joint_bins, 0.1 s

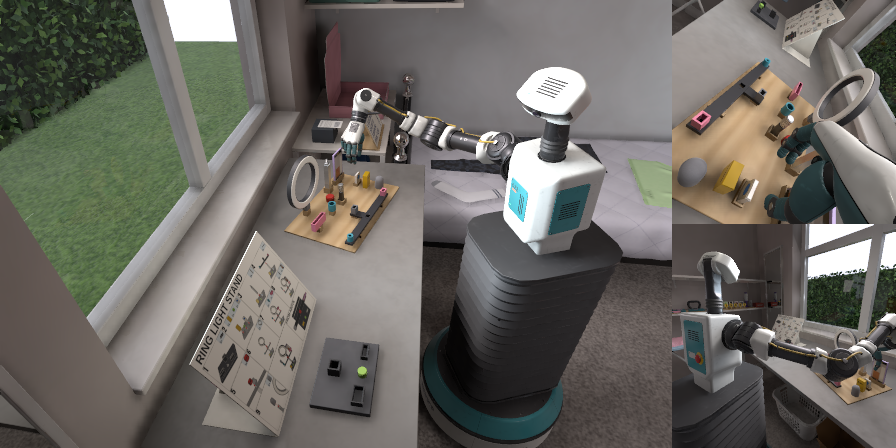R joints 46 68 66 90 -104 -64, 430 -594 140, 0 0 -100, 62 79 0, 46, tips 15 16 124, 23 78 125, 7 77 126, -10 40 66, -21 39 60. Torso joints 261. Base. Camera 765 867 1002, -13 -77 -63, -98 19 -4

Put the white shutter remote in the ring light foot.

122 129 128 131 133 126 123 128 128 128 128 128 128 128 128 128 128 128 128 128 128 128 128 128 128 128
